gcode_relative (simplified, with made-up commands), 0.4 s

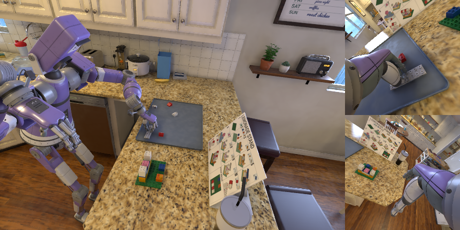R 381 -335 388, 0 0 -100, 100 0 0, 96, tips 15 -12 123, 21 106 124, 4 106 125, -13 107 122. L 484 183 27, 0 0 -100, -99 -14 0, 10, tips 15 -34 124, 23 -59 125, 6 -58 123, -10 -41 62. Base. Camera 781 -641 782, -15 80 -58, 97 24 8

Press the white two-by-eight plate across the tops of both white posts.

T2 G91 G1 X-0.2 Y0.2 Z7.4 A0.0 B0.0 C0.0 S22.6
T2 M100 (thumb) 0.0 1.5 0.1
T2 M100 (index) 0.0 -2.1 0.1
T2 M100 (middle) 0.3 -2.4 0.3
T2 M100 (ring) 0.0 0.2 1.0
